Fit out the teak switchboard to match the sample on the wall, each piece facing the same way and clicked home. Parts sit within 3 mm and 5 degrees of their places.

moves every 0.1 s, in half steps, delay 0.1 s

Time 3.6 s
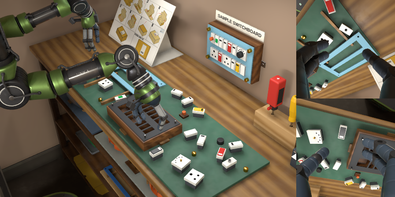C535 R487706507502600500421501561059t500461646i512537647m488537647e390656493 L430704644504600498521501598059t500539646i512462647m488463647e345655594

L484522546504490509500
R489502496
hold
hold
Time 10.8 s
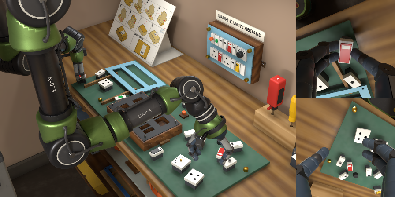C535 R533707466500600500409500542059t500461646i512537647m488537647e440655432 L413734630500600501486499599017t500517644i512483646m488483646e385655534

L532416470501460498500
L553436450501430498500
L574464435500406496500
L589484430503390495500
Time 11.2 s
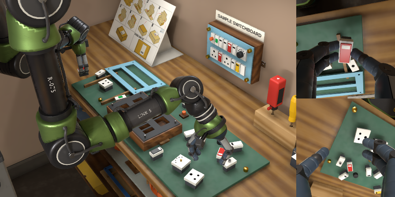C535 R533707466500600500409501542059t500461646i512537647m488537647e440655432 L419722624501600501462499592017t500517644i512483646m488483646e385655532

L599494433503386490500
L607498438507384485500
L615498445506384478500
L622498449505384473500
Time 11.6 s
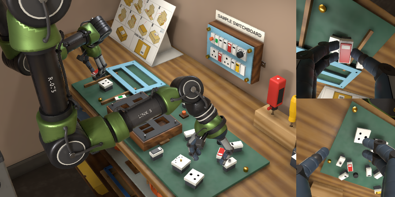C535 R533707466500600500409501542059t500461646i512537647m488537647e441655432 L435721614505600506414502551017t500517644i512483646m488483646e390655536

L624498449502384469500
L621500442495384469500
L617500437491386469500
L615500434485386467500
